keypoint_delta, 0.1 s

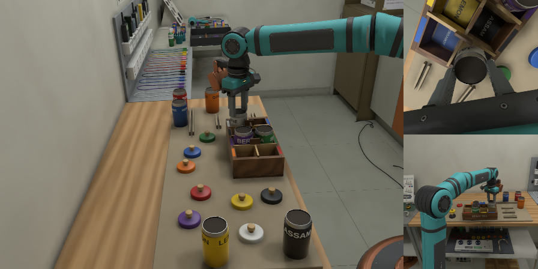R 97 494 1094, 1 100 0, -70 1 -72, 50. Camera 1466, -2 47 88, 100 5 0

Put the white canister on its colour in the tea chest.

R501506499509499510490499491
